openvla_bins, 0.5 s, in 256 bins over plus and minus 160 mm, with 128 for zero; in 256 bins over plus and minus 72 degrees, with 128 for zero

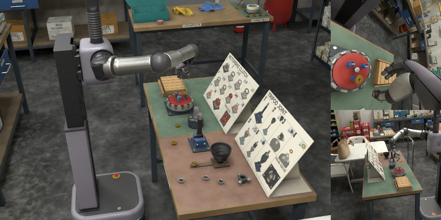R 104 -181 2094, 31 71 63, -81 -15 57, 37, tips 13 15 105, 20 64 105, 5 64 105, -8 34 55. Base. Camera 1123, -2 -86 -52

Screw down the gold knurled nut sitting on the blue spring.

133 165 151 107 81 121 122 127 121 129 129 132 128 128 132 129 128 128 130 128 128 128
